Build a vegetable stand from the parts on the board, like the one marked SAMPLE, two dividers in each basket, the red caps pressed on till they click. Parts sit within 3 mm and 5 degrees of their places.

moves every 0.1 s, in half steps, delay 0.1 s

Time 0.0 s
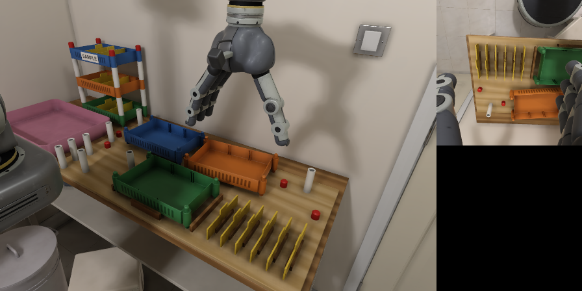C530 R509560373500600500415500553152t500408676i530590678m500590678r470590678e421456344

hold
Ri500503499r500503499
Ri500513494r500513494
Ri500520490r500520490
Ri500527483r500527483
Ri500521485r500521485
Ri500514489r500514489
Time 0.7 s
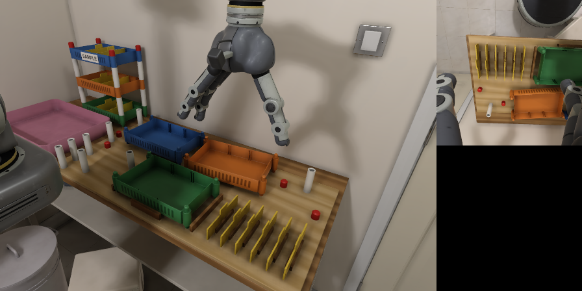C530 R509560373500600500415500553152t500407676i530618663m500590678r470618663e421456344

Ri500507494r500507494
hold
Rt500501500m500499500
R501506502500508500500t500509500m500491500
R500514506500518500500t500512500m500488500
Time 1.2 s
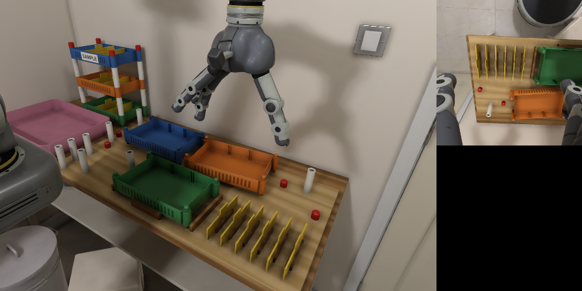C530 R509561373500600500417500556152t500410676i530624657m500587679r470624657e422456344

R499526511501532502500t500511499m500489499
R498538517502548501500t500509499m500490499
R497548519502560501500t500507500m500489500
R498552521502568501500t500507500m500488500
R498552523502570501500t500507500m500488500
